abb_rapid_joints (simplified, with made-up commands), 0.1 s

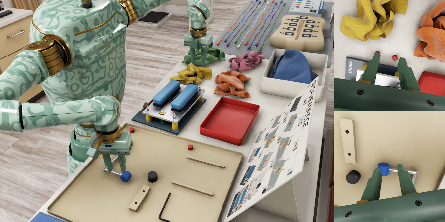R joints 110 79 -107 121 -124 97 84, 418 -373 71, 2 -1 -100, -94 -33 -1, 30. L joints 125 58 -113 122 -111 98 -62, 433 258 132, -1 0 -100, 100 -5 -1, 34. Torso joints 242. Base. Camera 881 -894 737, -39 72 -57, 90 44 -6
T_ROB_R: MoveAbsJ [110.3,78.6,-107.0,121.2,-123.9,97.1,83.7], v10, fine, tool0;
T_ROB_R: g_MoveTo 29.8;
T_ROB_L: MoveAbsJ [124.7,58.3,-112.7,122.4,-111.3,98.1,-62.0], v10, fine, tool0;
T_ROB_L: g_MoveTo 33.9;
Set_torso [241.6];
Set_base [0.0,0.0,0.0];

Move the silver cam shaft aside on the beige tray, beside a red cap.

T_ROB_R: MoveAbsJ [107.3,79.9,-105.6,133.3,-126.9,98.1,107.8], v500, fine, tool0;
Set_base [0.0,0.1,0.0];
